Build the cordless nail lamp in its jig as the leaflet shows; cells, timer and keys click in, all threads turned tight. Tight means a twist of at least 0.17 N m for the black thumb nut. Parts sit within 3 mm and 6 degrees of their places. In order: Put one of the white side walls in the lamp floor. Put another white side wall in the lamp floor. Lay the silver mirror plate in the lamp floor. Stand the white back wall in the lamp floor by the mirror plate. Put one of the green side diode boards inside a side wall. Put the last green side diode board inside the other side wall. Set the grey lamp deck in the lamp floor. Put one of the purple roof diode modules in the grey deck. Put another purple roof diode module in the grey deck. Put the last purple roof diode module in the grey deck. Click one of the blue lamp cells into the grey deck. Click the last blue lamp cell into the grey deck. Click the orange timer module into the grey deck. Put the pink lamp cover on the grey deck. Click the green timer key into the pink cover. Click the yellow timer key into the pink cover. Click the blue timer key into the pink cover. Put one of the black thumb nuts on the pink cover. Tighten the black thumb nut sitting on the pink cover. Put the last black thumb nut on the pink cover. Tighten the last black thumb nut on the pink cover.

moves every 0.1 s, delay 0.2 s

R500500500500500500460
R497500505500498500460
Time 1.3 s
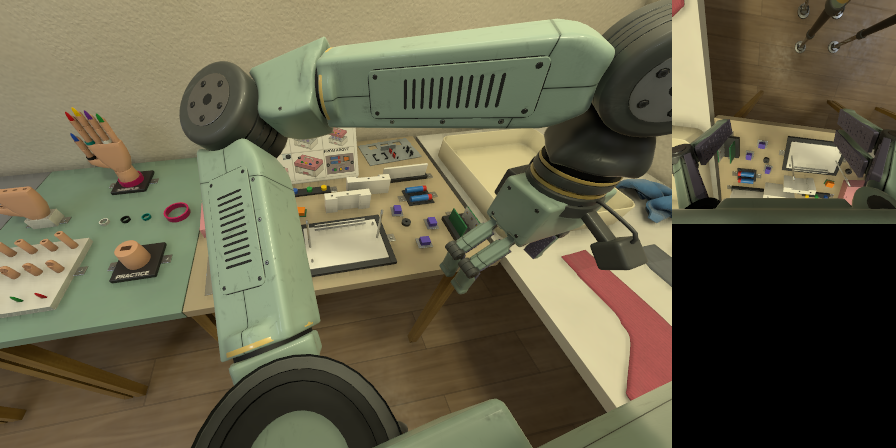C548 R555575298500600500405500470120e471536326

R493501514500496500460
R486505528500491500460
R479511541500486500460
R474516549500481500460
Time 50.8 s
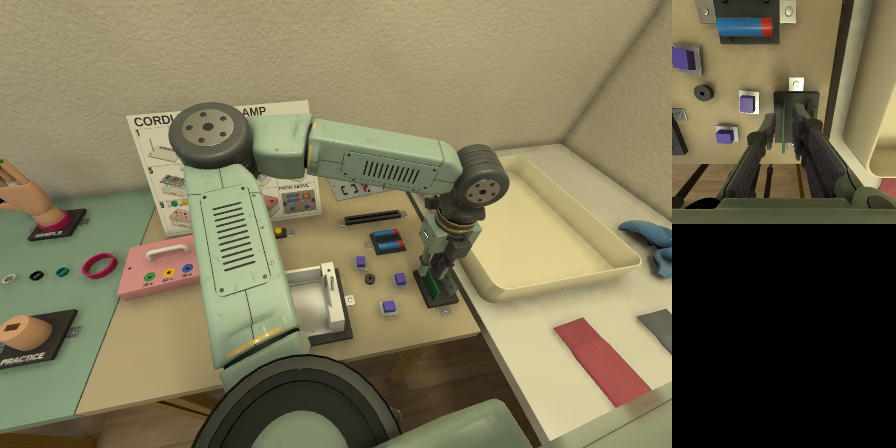C548 R552619325500600500599500516021e462547327

hold
R500500500500500500479
hold
hold
hold
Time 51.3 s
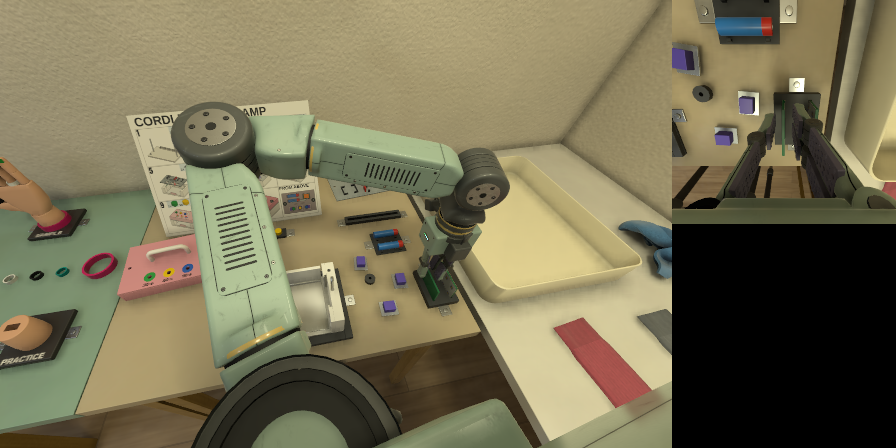C548 R552619325500600501599500516018e462547327

hold
hold
hold
hold
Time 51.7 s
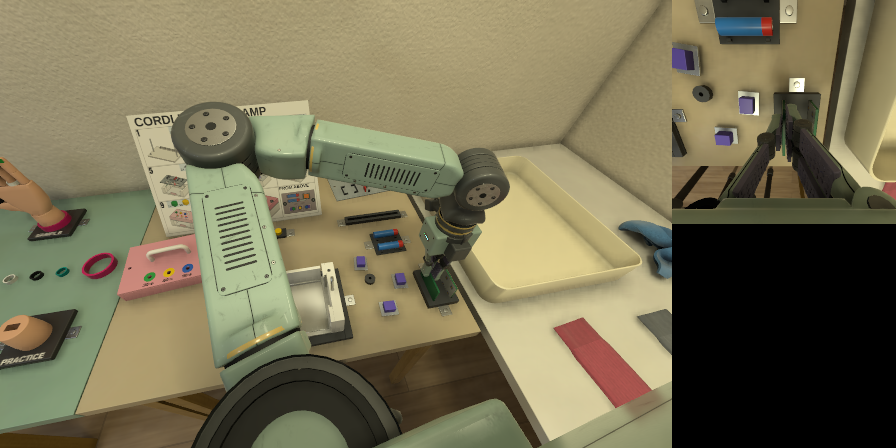C548 R552619325500600501599500516003e462547327

hold
hold
hold
hold
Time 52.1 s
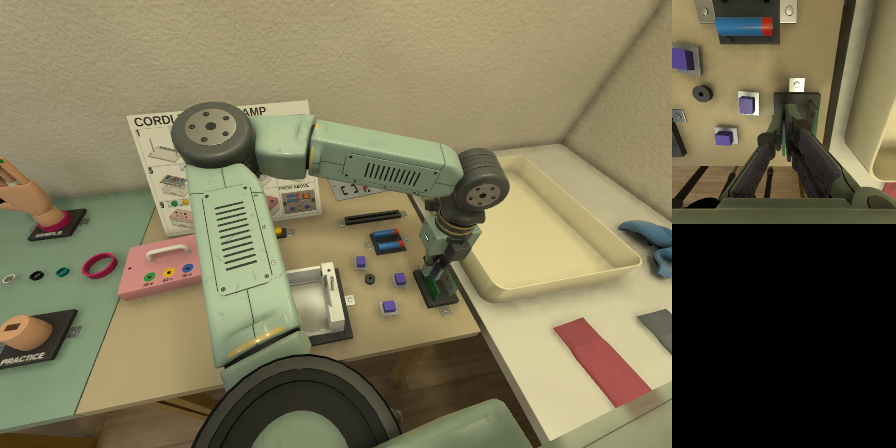C548 R552619325500600501599500516003e462547327

R500491500
R499479500
R497464500e494491494
R492453499e490500496
R480447497499500500500e481500491
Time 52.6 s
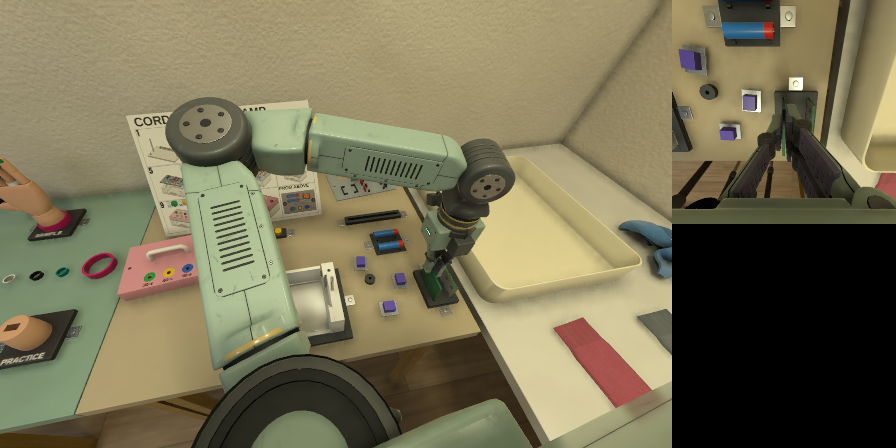C548 R551612325500600501599500516003e461545326

R467449494e471493482
R454460492e461494474
R444472490e451498466
R437485490e445502457
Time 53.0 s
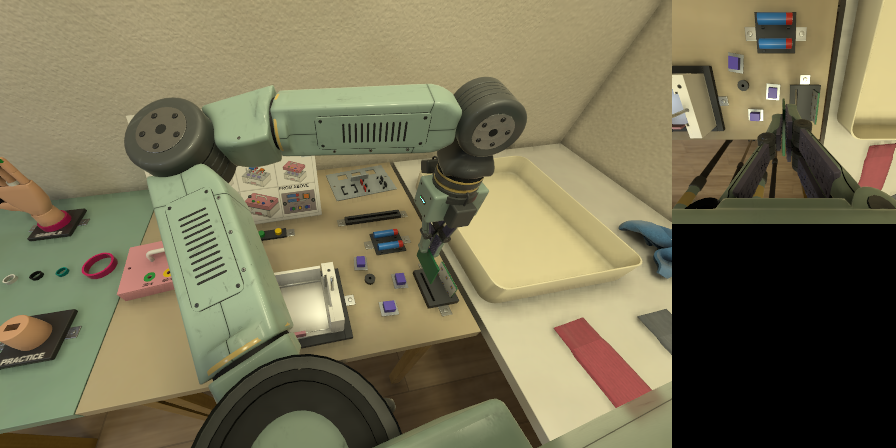C548 R542593323501600500599499516003e454544322

R434494489e445511453
R433499488e447516448
R433501488e451509437
R433501489e457499425
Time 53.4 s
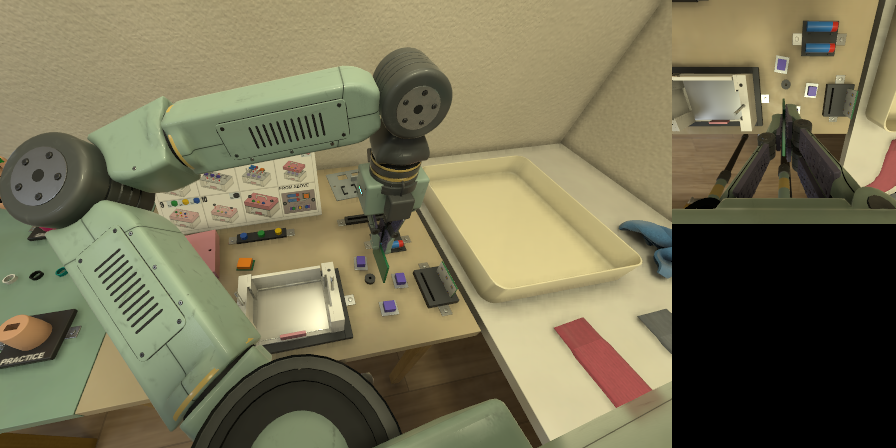C548 R517587320501600501599499516003e432545306

R433501488e464496418
R432501488e473498416
R434503489e482501420
R436508489e490502423
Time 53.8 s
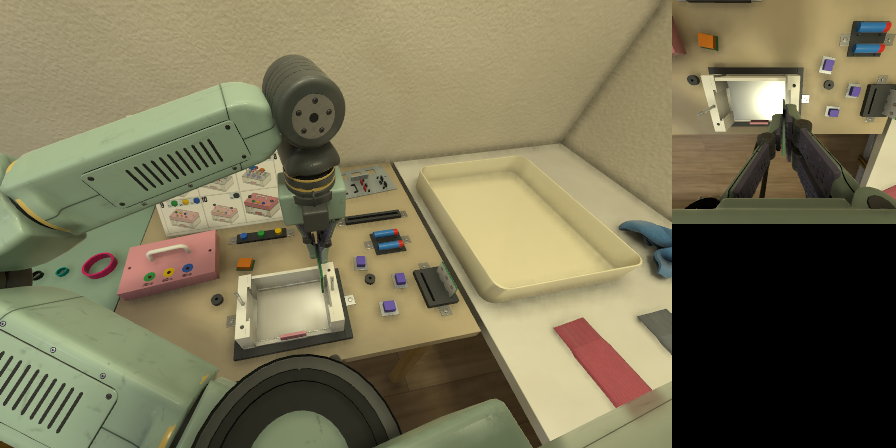C548 R486588315501600500599499516003e411548269

R438514490e497502430
R450522491e498511448
R463527494e500511463
R480526497e503501477
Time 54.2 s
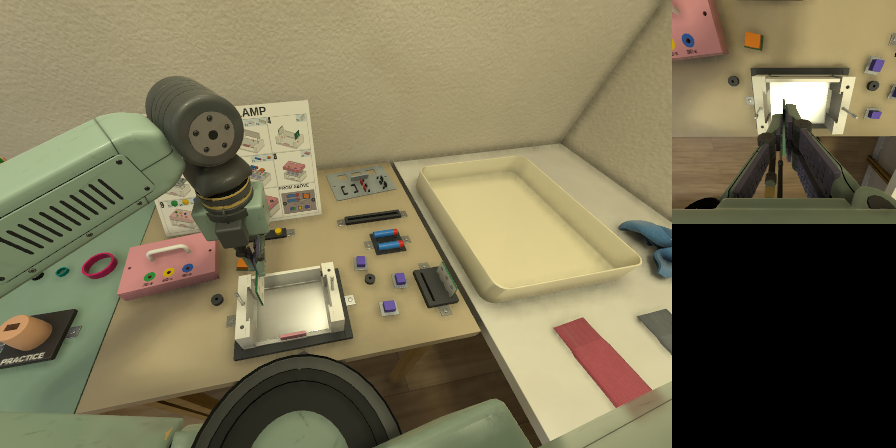C548 R464591312501600500599499516003e408549246

R491520499e503496488
R498511499
hold
hold
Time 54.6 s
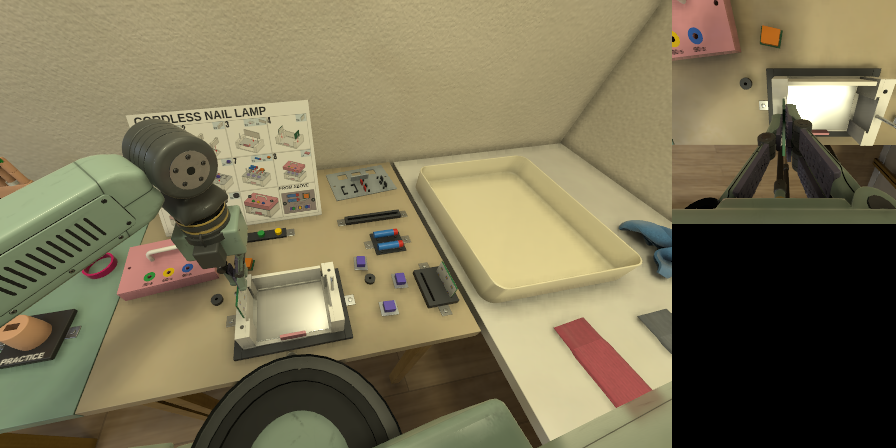C548 R456601310500600500599500516003e408551235

hold
hold
R503502499496500500500
R504503499494500500500
R504504499495500500500
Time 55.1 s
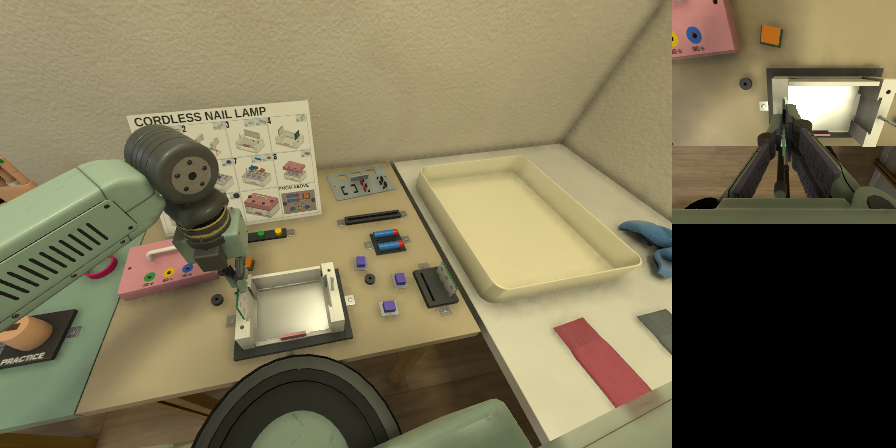C548 R457602310500600498599500516003e408551236

R501504499
R498503499
R496501500
R496500503
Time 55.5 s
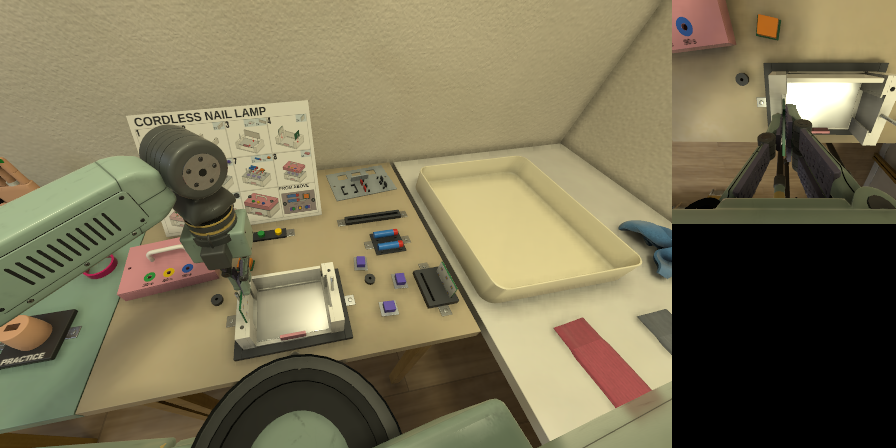C548 R457603310500600494599501516003e408550238

R497500506
R499500504501500501500
R500501501503500501500
R501501498505500501500
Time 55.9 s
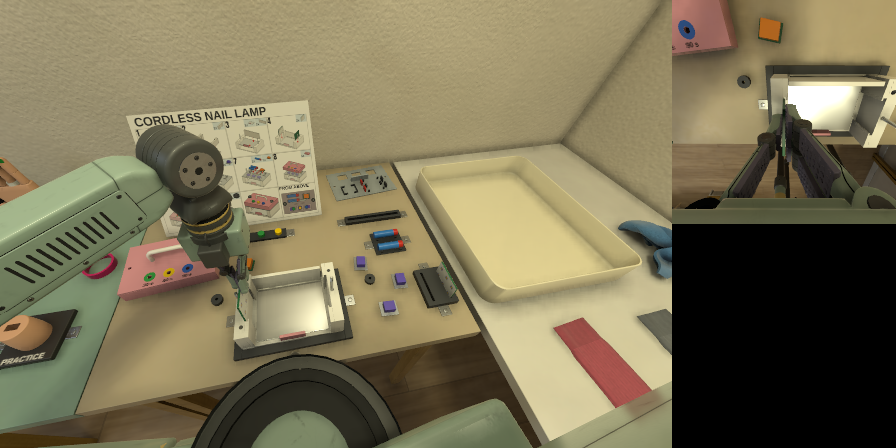C548 R456603311500600494599501517003e408550239

R500501498505500501500
R500501498
hold
hold
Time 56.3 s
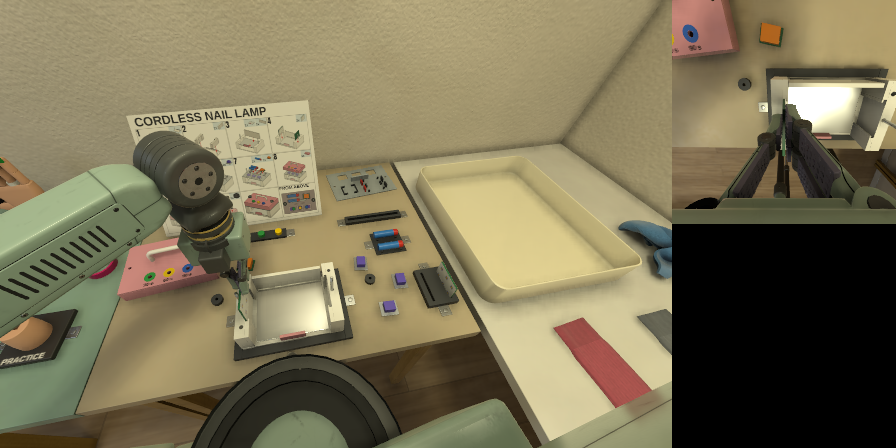C548 R456604310499600500599501517003e408552235

R500500500
R500501500
R500507500
R501514500
R501519500
R501519500
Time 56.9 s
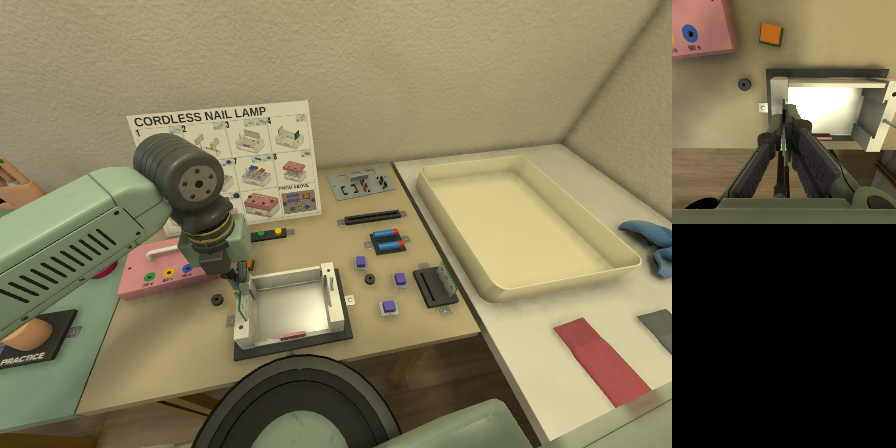C548 R456606310499600500599501517003e407553235

R500516500
R500511499
R500506499
R500502500
